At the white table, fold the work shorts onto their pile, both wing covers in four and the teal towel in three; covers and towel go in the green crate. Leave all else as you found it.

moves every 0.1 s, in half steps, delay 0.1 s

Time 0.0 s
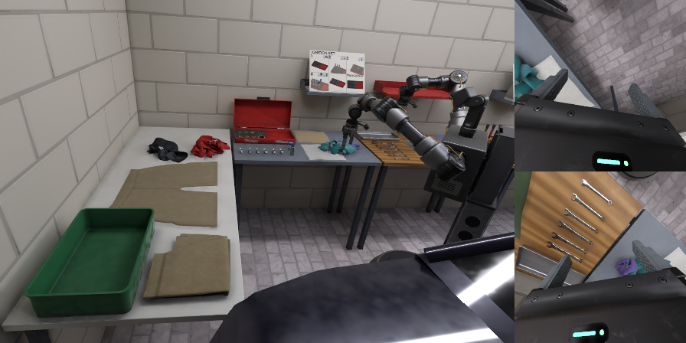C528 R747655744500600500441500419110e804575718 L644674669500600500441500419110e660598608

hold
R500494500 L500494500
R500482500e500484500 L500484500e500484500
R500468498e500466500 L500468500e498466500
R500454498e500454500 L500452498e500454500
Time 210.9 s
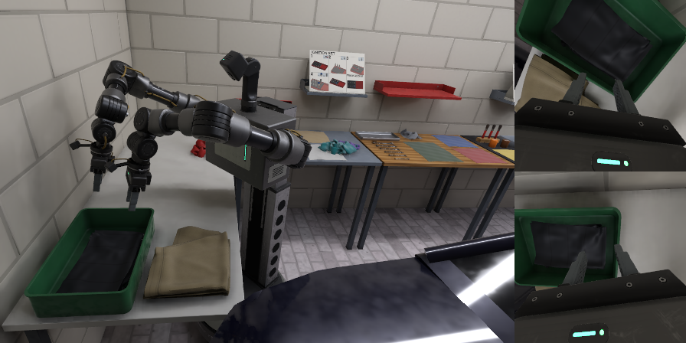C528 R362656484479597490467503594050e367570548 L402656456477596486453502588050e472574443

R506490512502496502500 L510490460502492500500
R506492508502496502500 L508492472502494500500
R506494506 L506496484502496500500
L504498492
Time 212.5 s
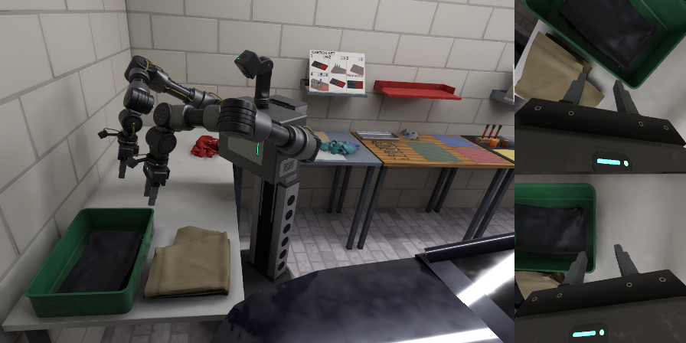C528 R378653506476597491465500594050e383568570 L417653465478597487449500586050e489573455

B443500492
B451500494
B462500494
B477500495
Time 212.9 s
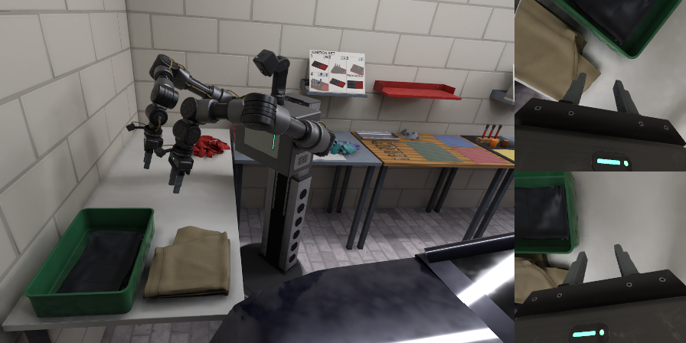C528 R394653527476597491467500594050e401568590 L432653485477597487451500587050e504573473

B491500498
B498500493
B500500481
B500500467
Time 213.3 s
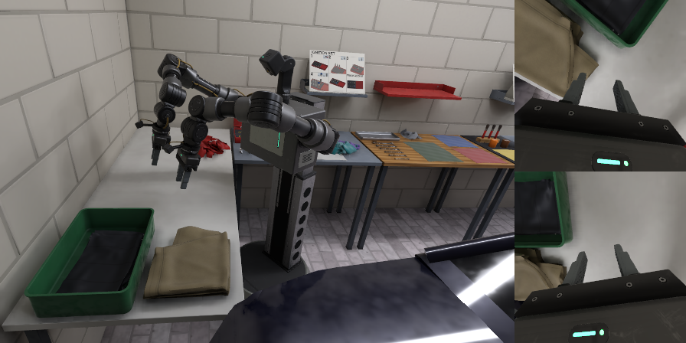C528 R397653533476597492468500595050e405568596 L435653491477597488453500588050e506573478

R502496508 B499500455
R500498510 L498496508 B498500444
B498500435
B498500429
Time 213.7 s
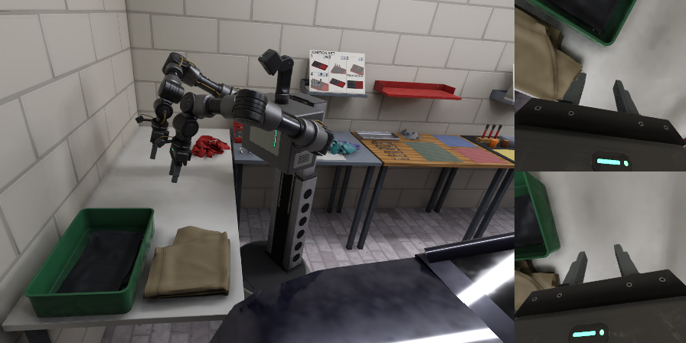C528 R391653552475597495481500598050e407568613 L423653505476597491464500593050e493573483

L500500500 B498500424
B497500421
R502498504 B497500423
B497500425
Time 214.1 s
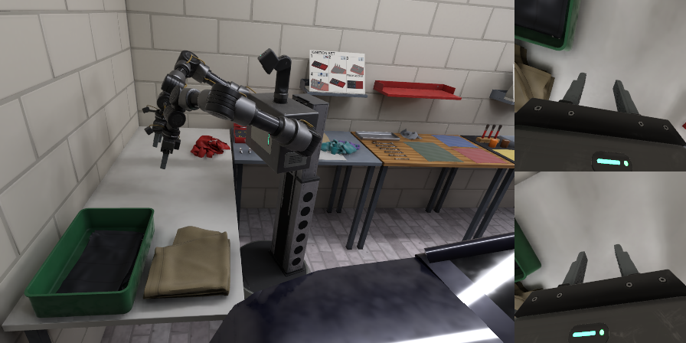C528 R387653585474597500502500600050e415568642 L407653533475597496485500599050e471573496

B498500431
B498500438
B498500449
R500498496 B499500461
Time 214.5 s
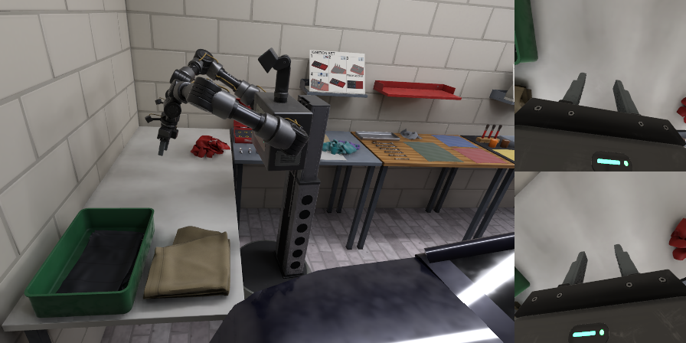C528 R390653618475597506523500597050e429568668 L399653562475597502506500600050e453573513

L502500496 B499500473
B499500485
R500500494 L500500494
hold
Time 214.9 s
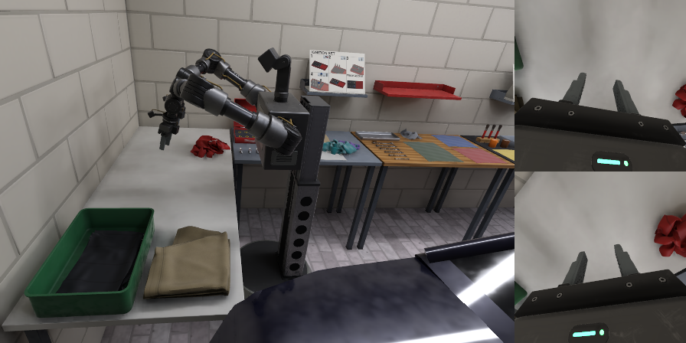C528 R393653631476597508531500595050e437568677 L397653575475597504515500599050e447573521

hold
hold
hold
R502502514 L502500498500496498510
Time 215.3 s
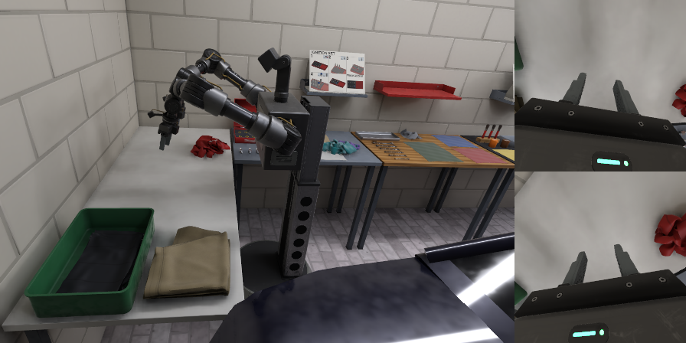C528 R393653631476597508531500595050e437568677 L397653574475597504515500599050e447573521

R502504528500498500500 L502500494502492496500
R504508544500496502500 L504500492502486494500
R504510560500494502500 L506500488504482494500
R506514578500492502500 L510500486504478492500
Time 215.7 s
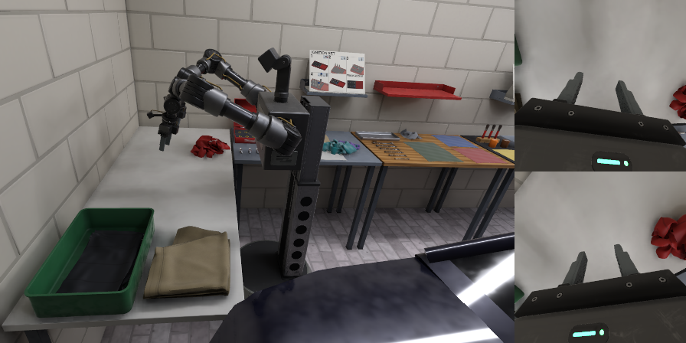C528 R393654636475597508530500595050e438569682 L398653573477597504509498600060e447573521

R508516590500492502500 L510500484504474488500e502498492
R512520600500492502500 L510500480506470486500e506490492
R514520604502492502500 L512502478506468486500e504496484
R516522606502490502500 L514502474506466486500e500504480
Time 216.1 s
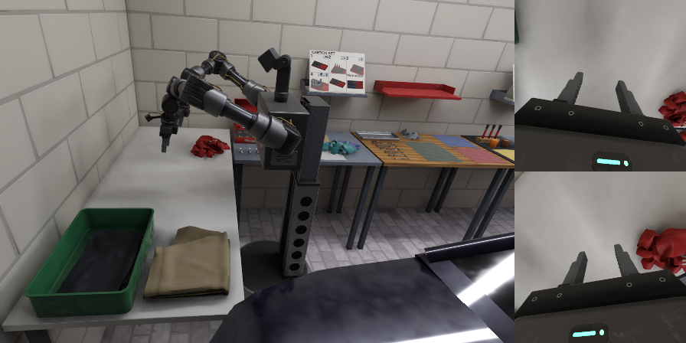C528 R394657654473596506524501597050e444573699 L400653570484599504490495599060e447573519

R518520600500490502500 L514502474506466486500e502500478
R520522596500490502500 L514502474508466486500e506494478
R520522592502490502500 L514502476506468486500e504500476
R522522588502490502500 L516502476506468486500e500508472
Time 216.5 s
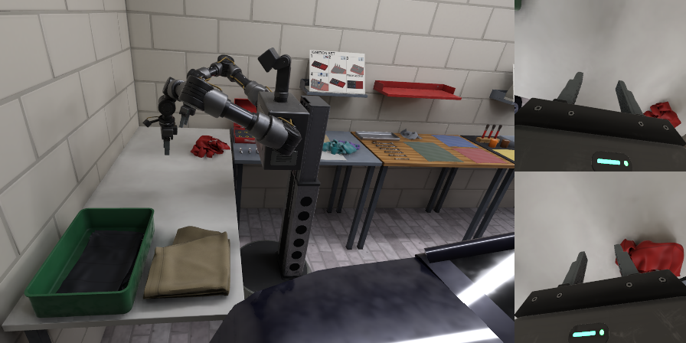C528 R397662676471596504517501599050e455579718 L403654564493600506465492593060e448572514

R524520584500490504500 L514502472506466486500e500510468
R526522576500490504500 L516502472508466486500e504504468
R528522570502490502500 L516502474508466486500e508498468
R530522564502492502500e554550544 L516502474506468486500
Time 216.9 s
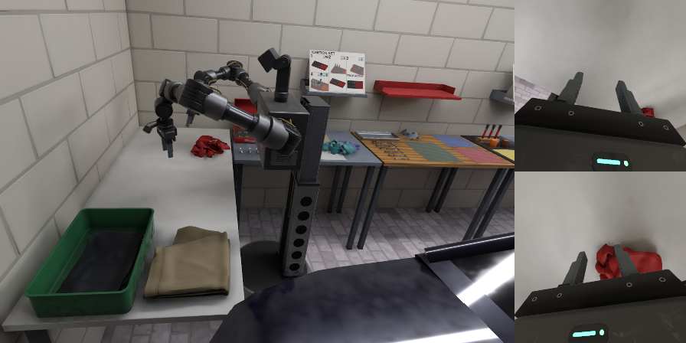C528 R402667694469595502509501600050e468588732 L406654559501599510442492581060e449574508

R532522558502492502500 L516502470506466486500
R532522550502490502500 L516504472506466486500
R532522542500490502500 L516504472506468486500
R536524534500490502500 L516502470508468486500
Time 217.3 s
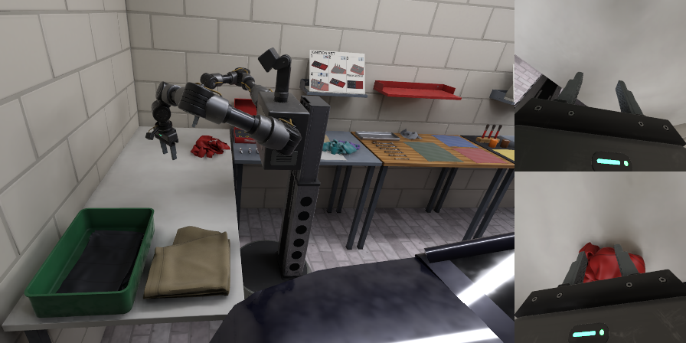C528 R408671707467595500502500600050e479598741 L410655553507598516423495564060e450576500

R538524526500492502500 L516502470510468486500
R538522518502494500500 L514502474516470490500
R540522514502496498500 L514504474522472494500
R544522514500496498500 L514504472526474496500
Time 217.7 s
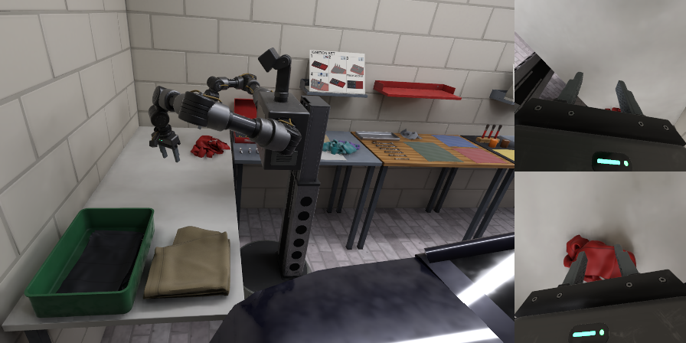C528 R416677713466594498496500600050e489607746 L413655548511596526410498544060e452581488

R548522514500496498500 L516504470528476496500
R550524514500498496500 L516502472528474498500
R550524514500498496500 L516504472526474498500
R552524512500498496500e546530508 L514506470526474496500
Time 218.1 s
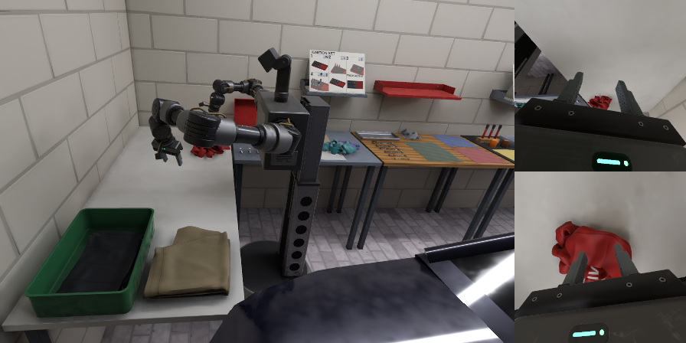C528 R426681716468595498494500600050e499614749 L416656542506589546403494525060e460590469

R554524512500496496500e548522506 L514506470528476496500
R556526512e552514504 L516506468528474498500
R558524512500498498500e556510502 L518506466528474498500
R560524510500498498500e556504500 L518506466528474496500
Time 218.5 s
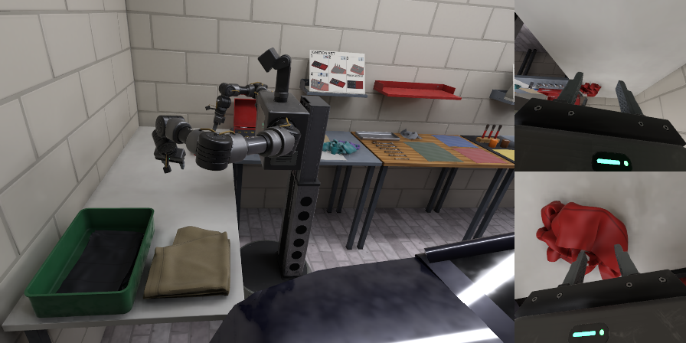C528 R437687719471596497491500600050e509620750 L419658535497578563400492505060e473601454

R558524510500496496500e556498500 L516508466526476496500
R556524510e556492498 L514508466526476498500
R554522508500498496500e552484498 L514506468524478498500
R548518506502498498500e542484496 L514506472520480498500
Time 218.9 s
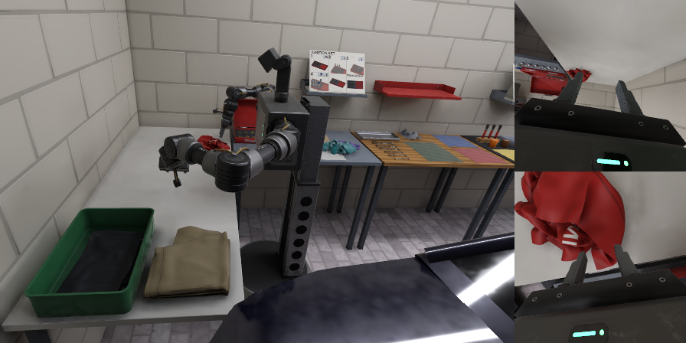C528 R449692722473596497489500599050e522620750 L423659528485564575401495485060e488611443

R540516504502498498500e538484498 L512504476516484498500
R530512504500498498500e526490496 L506504482514488498500
R522510504e518496496 L504502488510492500500
L502502494
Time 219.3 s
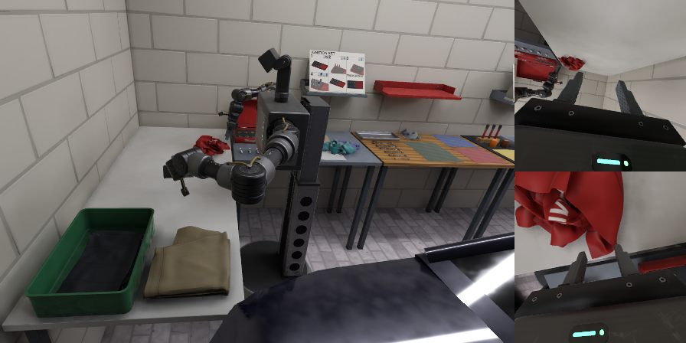C528 R458695723474597497488500599050e530617750 L425660523476555580404499472060e499616438

R504502500 L502500496502498500500
L500500500
hold
hold
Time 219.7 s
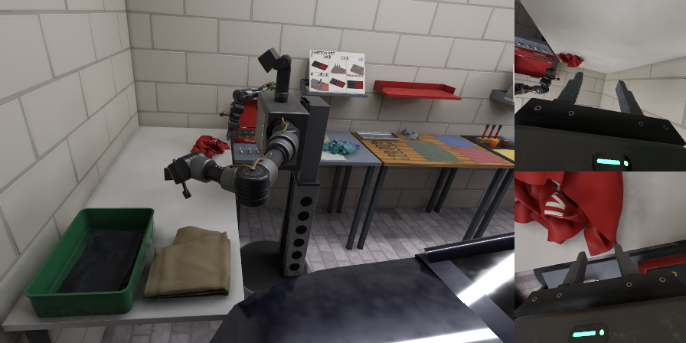C528 R460696723474597497488500599050e531617749 L426660522475553581405500470060e501617437

hold
hold
R500500502
hold
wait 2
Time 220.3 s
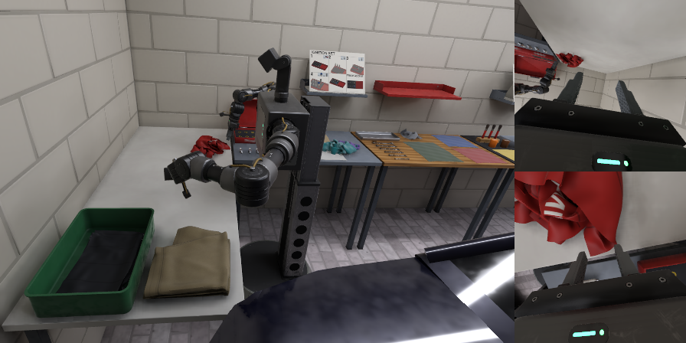C528 R460696723474597497488500599050e531617749 L426660522475553581405500470060e501617437

R502504498500500500495
R504510498500500498500
R504518498
R504522498500500496500
R504524498500500496500
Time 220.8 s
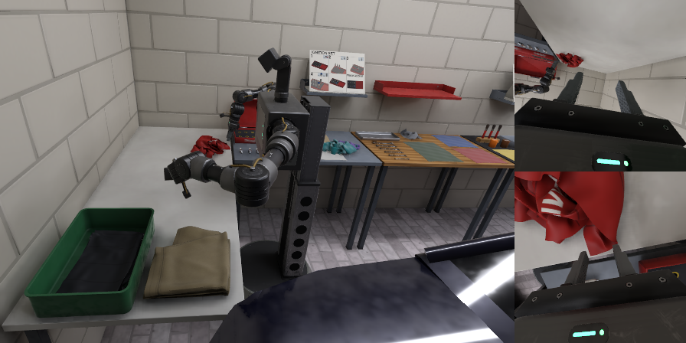C528 R460698723475597497488500599045e531617750 L426660522475553581404500470060e501617437

R504526498500500496500
R504528500500500496500
R504528500500500496500
R502528500500500496500
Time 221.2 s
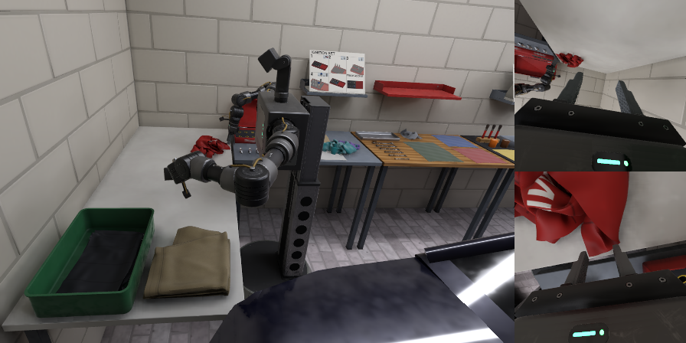C528 R461704723478598497488500599045e528616750 L426660522475553581404500470060e501617437

R500526500500500496500
R502526500502500496500
R500522500502500496500
R500518498
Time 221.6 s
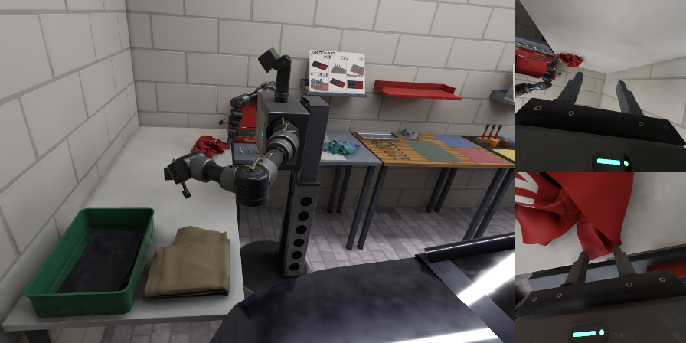C528 R461710723481598498488500599045e524616750 L426660522475553581405500470060e501617437

R500512498
R500506500
hold
hold
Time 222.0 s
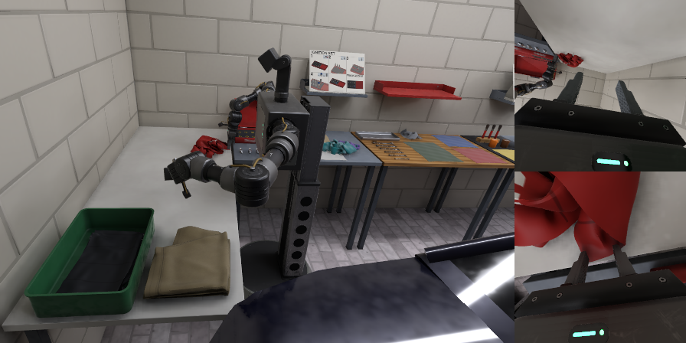C528 R461712722482598498488500599045e521617750 L426660522475553581404500470060e501617437

hold
R500504500500500500497
hold
hold
R500504502500500500497
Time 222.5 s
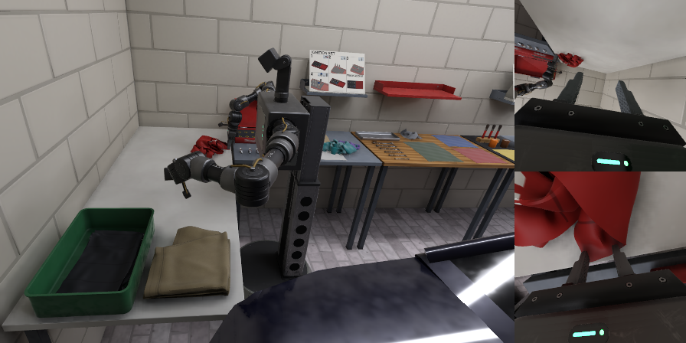C528 R461712722482598497487500599042e521617750 L426660522475553581404500470060e501617437

hold
R500504502500500500497
hold
R500504502502500500497
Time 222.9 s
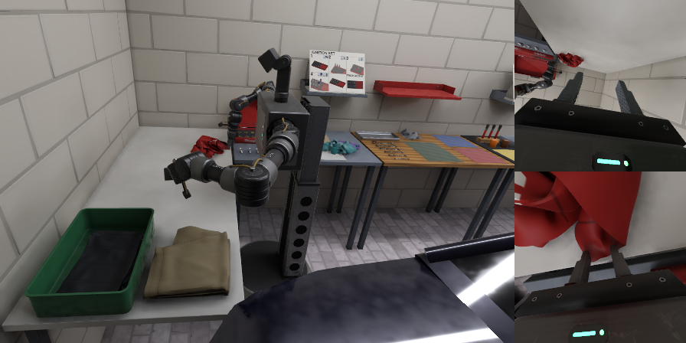C528 R461712722483598497487501599036e521617750 L426660522475553581405500470060e501617437

hold
R500504502500500500497
hold
R500504502500500500497
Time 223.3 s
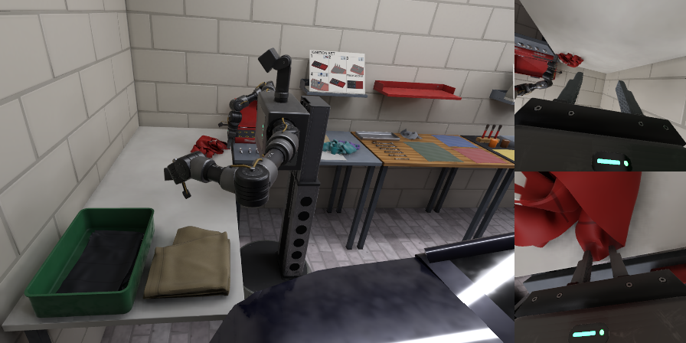C528 R461712722483598497487501599030e521617750 L426660522475553581404500470060e501617437

hold
R500504502502500500497
hold
R500504502500500500497
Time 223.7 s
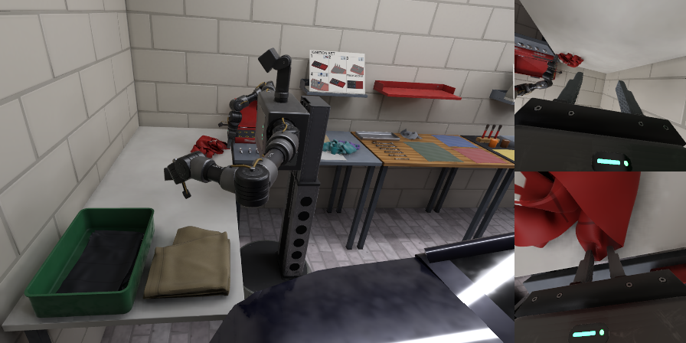C528 R461712722482598498487500599025e521617750 L426660522475553581405500470060e501617437

hold
R500504502500502500497
hold
R500504502500500500497
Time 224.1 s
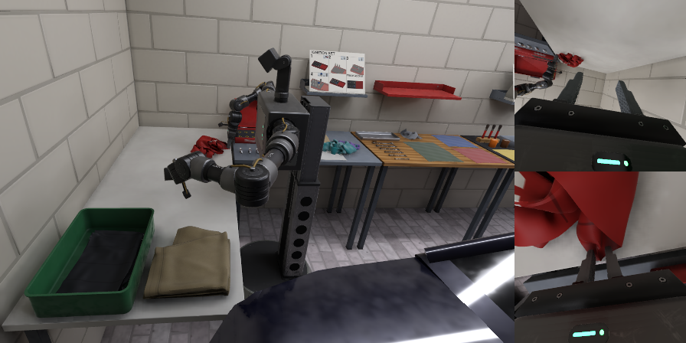C528 R461712722482598497488501599019e521617750 L426660522475553581404500470060e501617437

hold
R500504502500500500497
hold
R500504500502500500497
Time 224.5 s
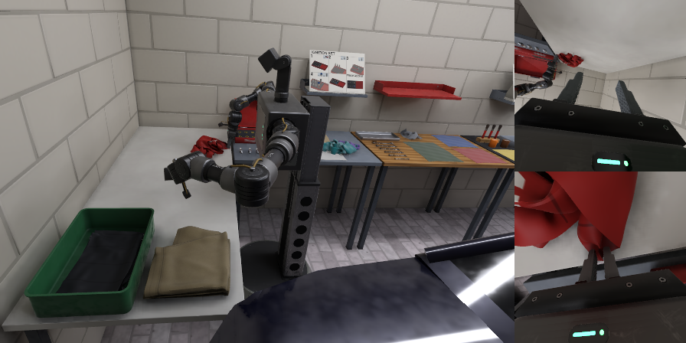C528 R461712722482598497488501599013e521617750 L426660522475553581404500470060e501617437

hold
R500504502500500498497
hold
R500504502500500500497
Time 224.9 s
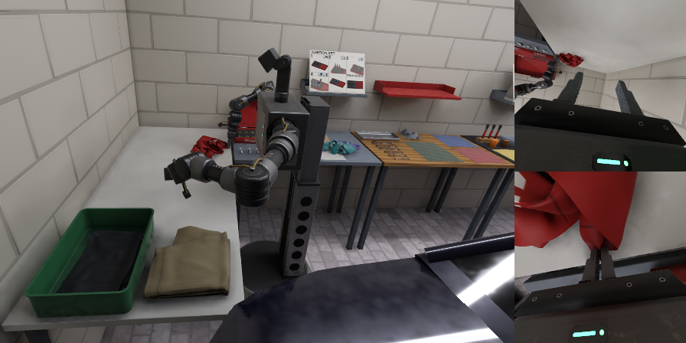C528 R461712722483599498488500599006e521617750 L426660522475553581404500470060e501617437

hold
hold
R498498500
R496488502500500502497
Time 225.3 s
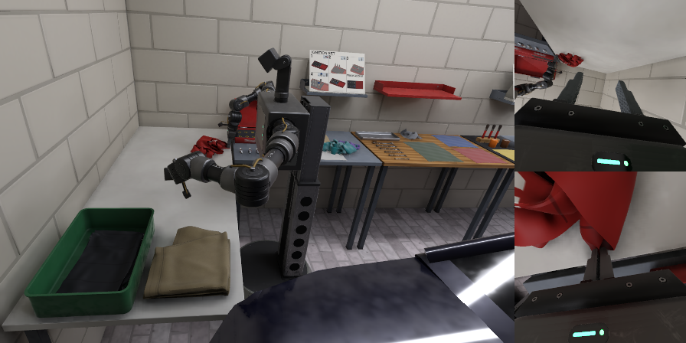C528 R461712723483598498488500599002e521616750 L426660522475553581404500470060e501617437

R492476502500500504500
R488466502500500506500e518506498
R482458502500500508500
R474450500498500508500
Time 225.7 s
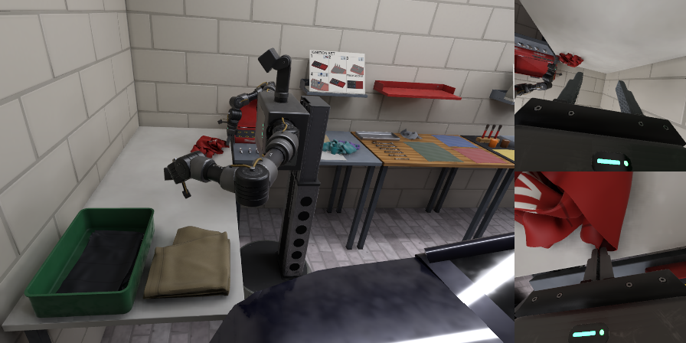C528 R459707723479598498488500599002e523617750 L426660522475553581404500470060e501617437

R464448496498500508500
R454444492500500510500
R440444486500500510500
R430444480498500512500
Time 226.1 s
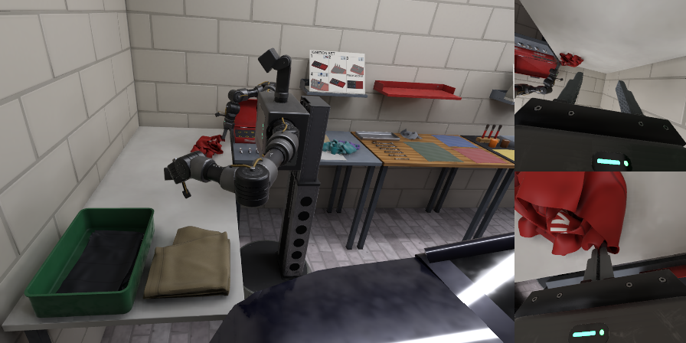C528 R451695722473596497488500599002e523616750 L426660522475553581404500470060e501617437

R420446474498500512500
R414446470500500512500
R412448466500500512500
R412450462498500512500
